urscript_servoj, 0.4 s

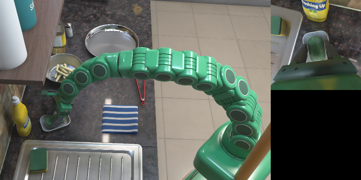R joints -19 17 -14 14 41 16 133, 674 574 41, 17 47 -87, 94 -33 1, 58. Camera -104 958 1231, 42 -49 -76, -70 -71 7
servoj([-0.3323, 0.2925, -0.2454, 0.2442, 0.7180, 0.2806, 2.3149])
rq_move(98)

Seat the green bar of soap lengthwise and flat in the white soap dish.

servoj([-0.3319, 0.2911, -0.2450, 0.2436, 0.7160, 0.2829, 2.3182])
